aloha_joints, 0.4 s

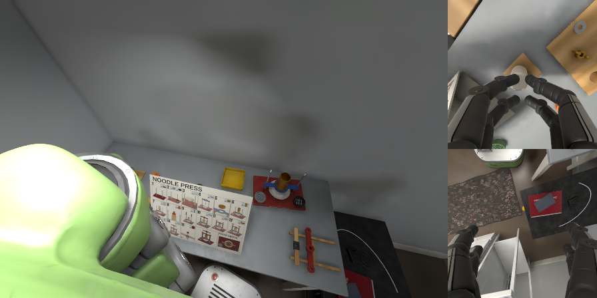R joints 71 -28 92 50 118 150 47, 206 -560 262, 0 0 -100, 100 1 0, 126, tips 18 -74 147, 18 74 147, -18 74 147, -18 -74 147. L joints 69 -16 58 54 40 -118 -151, 222 570 94, 0 0 -100, 51 86 0, 7, tips 19 11 147, 18 -12 147, -18 -11 147, -18 12 147. Torso joints 829. Base. Head 28 50. Camera 99 36 872, 57 30 -77, 47 -88 0
[1.211, -0.283, 1.005, 0.948, 0.696, -2.055, -2.628, 0.06, 0.019, 0.011, 0.147, 0.018, -0.012, 0.147, -0.018, -0.011, 0.147, -0.018, 0.012, 0.147, 1.238, -0.482, 1.599, 0.865, 2.065, 2.613, 0.818, 1.00, 0.018, -0.074, 0.147, 0.018, 0.074, 0.147, -0.018, 0.074, 0.147, -0.018, -0.074, 0.147, 0.829, 0.000, 0.000, 0.000, 0.488, 0.875]

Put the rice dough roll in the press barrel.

[1.215, -0.291, 0.961, 0.960, 0.659, -1.993, -2.666, 0.26, 0.019, 0.025, 0.147, 0.018, -0.025, 0.147, -0.018, -0.025, 0.147, -0.018, 0.025, 0.147, 1.238, -0.482, 1.599, 0.865, 2.065, 2.614, 0.818, 1.00, 0.018, -0.074, 0.147, 0.018, 0.074, 0.147, -0.018, 0.074, 0.147, -0.018, -0.074, 0.147, 0.829, 0.000, 0.000, 0.000, 0.486, 0.875]
